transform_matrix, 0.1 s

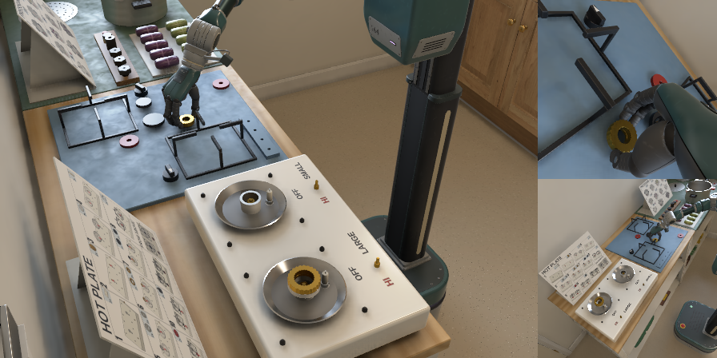R 569 -192 891, -1 0 -100, 93 38 -1, 39, tips 15 19 125, 24 73 126, 6 73 126, -10 40 66, -21 39 60. Base. Camera 909 1071 1767, -32 -69 -65, -90 43 -2
matrix: -0.378 0.926 -0.009 0.569 0.926 0.378 0.000 -0.192 0.003 -0.008 -1.000 0.891; gripper: 0.039; thumb: 0.015 0.019 0.125; index: 0.024 0.073 0.126; middle: 0.006 0.073 0.126; ring: -0.010 0.040 0.066; little: -0.021 0.039 0.060
base: 0.000 0.000 0.000

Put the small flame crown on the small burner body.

matrix: -0.378 0.926 -0.009 0.570 0.926 0.378 0.000 -0.192 0.003 -0.009 -1.000 0.890; gripper: 0.023; thumb: 0.016 0.027 0.124; index: 0.024 0.069 0.125; middle: 0.006 0.069 0.125; ring: -0.010 0.040 0.064; little: -0.021 0.039 0.059
